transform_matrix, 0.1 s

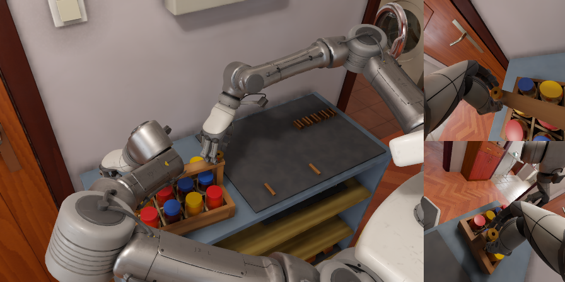R 591 23 177, 1 -1 -100, -20 98 -1, 38, tips 14 24 134, 26 78 136, 7 78 135, -11 44 71. L 669 290 176, 0 -1 -100, -87 -49 1, 38, tips 14 -24 134, 26 -78 136, 7 -78 135, -11 -43 71. Base. Camera 18 555 944, 55 -49 -68, -65 -76 2
right matrix: -0.979 -0.202 0.007 0.591 -0.202 0.979 -0.008 0.023 -0.005 -0.009 -1.000 0.177; gripper: 0.038; thumb: 0.014 0.024 0.134; index: 0.026 0.078 0.136; middle: 0.007 0.078 0.135; ring: -0.011 0.044 0.071
left matrix: 0.490 -0.872 -0.001 0.669 -0.872 -0.490 -0.013 0.290 0.011 0.007 -1.000 0.176; gripper: 0.038; thumb: 0.014 -0.024 0.134; index: 0.026 -0.078 0.136; middle: 0.007 -0.078 0.135; ring: -0.011 -0.043 0.071
base: 0.000 0.000 0.000

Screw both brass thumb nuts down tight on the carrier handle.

right matrix: -0.783 -0.622 0.000 0.591 -0.622 0.783 -0.002 0.023 0.002 -0.002 -1.000 0.176; thumb: 0.014 0.023 0.134; middle: 0.006 0.078 0.135
left matrix: 0.835 -0.550 0.001 0.670 -0.550 -0.835 -0.004 0.290 0.003 0.002 -1.000 0.176; thumb: 0.014 -0.023 0.134; ring: -0.011 -0.044 0.071
